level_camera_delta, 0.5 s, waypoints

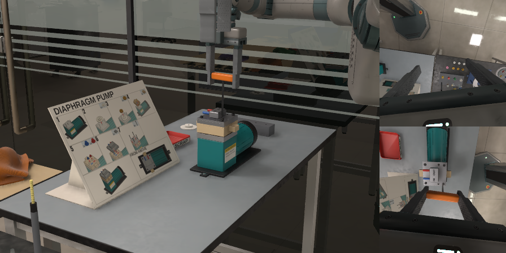R 101 346 1569, 0 100 0, 80 0 -60, 79. L 45 108 902, 0 100 0, -24 0 -97, 128. Base. Camera 640, 0 30 96, 100 0 0

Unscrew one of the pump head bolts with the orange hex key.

R477503595500546500490 L501500500500500500500 B500500500
